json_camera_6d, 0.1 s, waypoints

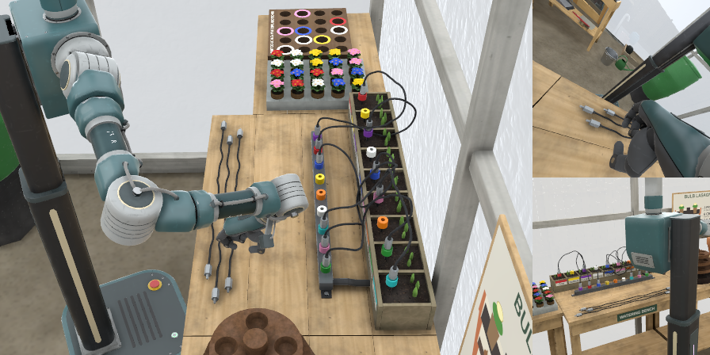R -50 163 1458, 6 67 74, -97 -15 21, 14, tips 17 27 107, 17 68 108, 6 44 74, -10 41 66, -22 39 59. Base. Camera 1192, -3 -74 -67
{"arm": {"position": [-0.050, 0.163, 1.458], "rotation": [-0.254, 0.726, -0.640, -0.965, -0.149, 0.214], "gripper": 0.014, "thumb": [0.017, 0.027, 0.107], "index": [0.017, 0.068, 0.108], "middle": [0.006, 0.044, 0.074], "ring": [-0.010, 0.041, 0.066], "little": [-0.022, 0.039, 0.059]}, "base": [0.000, 0.000, 0.000]}

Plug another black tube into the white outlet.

{"arm": {"position": [-0.070, 0.174, 1.472], "rotation": [-0.038, 0.577, -0.816, -0.999, -0.001, 0.046], "gripper": 0.015, "thumb": [0.017, 0.026, 0.107], "index": [0.017, 0.068, 0.108], "middle": [0.006, 0.044, 0.074], "ring": [-0.010, 0.041, 0.066], "little": [-0.021, 0.040, 0.059]}, "base": [0.000, 0.000, 0.000]}
